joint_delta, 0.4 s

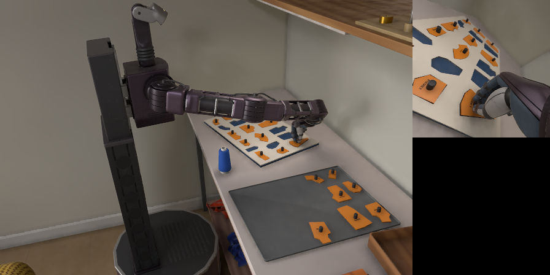R joints 80 29 -97 37 134 -75 -94, 592 -184 31, 1 2 -100, -3 100 2, 3, tips 12 31 105, 20 47 106, 5 48 105, -8 35 48, -18 35 44. Torso joints 569. Base. Camera -91 -1298 782, 22 84 -49, 95 -30 -8

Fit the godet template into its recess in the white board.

R495494502488500498493497t501500500i500500501m500499500r500499500l500500500
